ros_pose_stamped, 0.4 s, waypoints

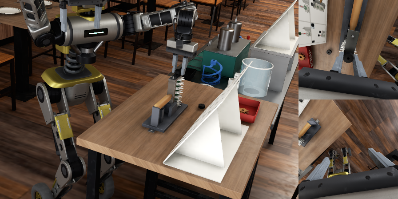R 445 -260 365, 0 0 -100, 0 -100 0, 110. L 506 146 168, 0 0 -100, -90 -44 0, 27. Base. Camera 1616 -908 741, -70 58 -42, 60 79 10
right_pose: {position: {x: 0.4448, y: -0.2599, z: 0.3649}, orientation: {x: -1.000, y: 0.000, z: 0.000, w: 0.000}}
right_gripper: {position: 0.1100}
left_pose: {position: {x: 0.5065, y: 0.1456, z: 0.1675}, orientation: {x: -0.848, y: 0.529, z: 0.000, w: 0.001}}
left_gripper: {position: 0.0266}
base: {forward: 0.0000, left: 0.0000, turn_left: 0.000}

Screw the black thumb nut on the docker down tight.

right_pose: {position: {x: 0.4447, y: -0.2600, z: 0.3648}, orientation: {x: -1.000, y: 0.000, z: 0.000, w: 0.000}}
left_pose: {position: {x: 0.5056, y: 0.1458, z: 0.1675}, orientation: {x: -0.548, y: 0.837, z: 0.000, w: 0.001}}
left_gripper: {position: 0.0137}
base: {forward: 0.0002, left: -0.0002, turn_left: 0.000}
